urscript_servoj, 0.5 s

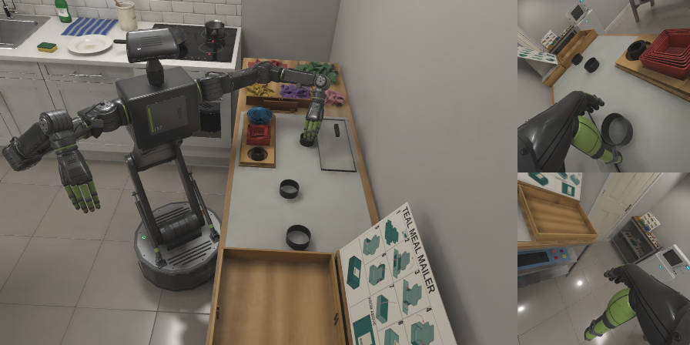R joints 92 72 -48 107 -98 101 -150, 434 -371 309, 0 0 -100, 100 0 0, 96, tips 15 -12 123, 21 106 124, 4 106 125, -13 107 122, -28 104 102. L joints 116 107 -107 75 118 -89 -78, 275 607 82, 0 -1 -100, -66 75 -1, 93, tips 15 7 124, 21 -101 125, 4 -101 126, -12 -101 122, -27 -97 106. Torso joints 411. Base. Camera 1324 -383 1140, -60 41 -69, 53 85 5
servoj([1.6089, 1.2509, -0.8422, 1.8590, -1.7048, 1.7591, -2.6126]) # right
rq_move(0) # right
set_thumb([0.015, -0.012, 0.123]) # right
set_index([0.021, 0.106, 0.124]) # right
set_middle([0.004, 0.106, 0.125]) # right
set_ring([-0.013, 0.107, 0.122]) # right
set_little([-0.028, 0.104, 0.102]) # right
servoj([2.0282, 1.8625, -1.8731, 1.3083, 2.0522, -1.5448, -1.3696]) # left
rq_move(7) # left
set_thumb([0.015, 0.007, 0.124]) # left
set_index([0.021, -0.101, 0.125]) # left
set_middle([0.004, -0.101, 0.126]) # left
set_ring([-0.012, -0.101, 0.122]) # left
set_little([-0.027, -0.097, 0.106]) # left
set_torso([0.411])
set_base([0.000, 0.000, 0.0000])

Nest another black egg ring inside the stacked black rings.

servoj([2.0221, 1.8601, -1.8951, 1.2981, 2.0568, -1.5229, -1.3906]) # left
rq_move(13) # left
set_thumb([0.015, 0.004, 0.124]) # left
set_index([0.021, -0.099, 0.125]) # left
set_middle([0.004, -0.099, 0.126]) # left
set_ring([-0.012, -0.100, 0.122]) # left
set_little([-0.028, -0.096, 0.106]) # left
set_base([0.000, 0.000, 0.0001])
